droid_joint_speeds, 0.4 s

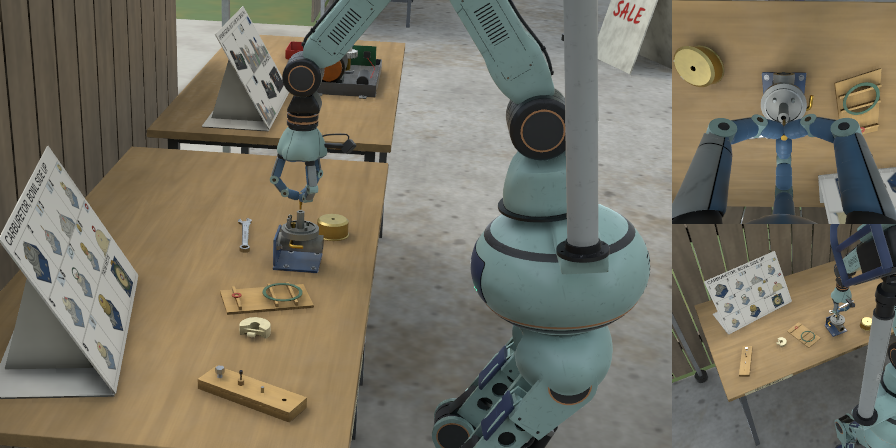R joints -1 19 116 0 37 -60, 415 3 136, 0 0 -100, 49 87 0, 3, tips 0 -9 132, 8 4 132, -9 5 132. Torso joints 277. Base. Camera 198 1832 852, 7 -92 -38, -99 -10 4

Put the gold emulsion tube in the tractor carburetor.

[0.00, 0.04, 0.01, 0.00, -0.05, 0.00, 1.00, 0.000, 0.000, 0.000, 0.000, 0.000, 0.000, 0.000, 0.000, 0.000, 0.000, 0.000, 0.000, 0.000]
